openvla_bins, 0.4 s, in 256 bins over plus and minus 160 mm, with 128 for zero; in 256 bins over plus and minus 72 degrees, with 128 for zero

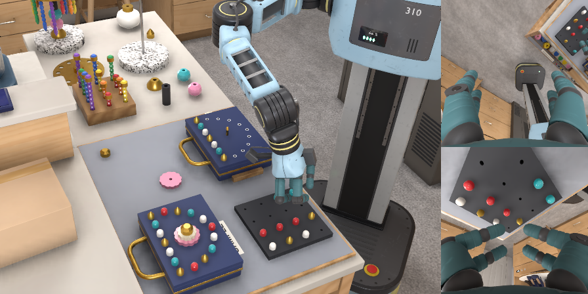R 168 106 1190, 29 80 53, 34 -60 72, 23, tips 19 -20 109, 19 19 109, -19 20 109, -19 -19 109. L 474 -55 994, -3 77 64, -90 -29 31, 112, tips 19 66 131, 19 -66 131, -19 -66 131, -19 66 131. Base. Camera 920, 3 -77 -64

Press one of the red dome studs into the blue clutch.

133 162 146 128 128 128 52 128 128 128 128 128 128 128 128 128 128 128 128 128 128 128 128 128 128 255 128 128 128 128 128 128 128 128 128 128 128 128 128 128 128
